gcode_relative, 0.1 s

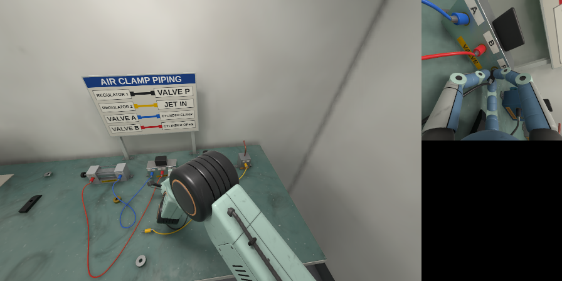R 608 323 898, 95 6 -29, 20 -86 48, 8, tips 0 -12 145, 11 5 145, -10 6 145. Base. Head -7 38. Camera 59 199 1522, 79 -10 -61, -13 -99 0

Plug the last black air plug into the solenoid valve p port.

G91 G1 X1.1 Y0.1 Z0.1 A0.0 B0.0 C0.0 S0.0
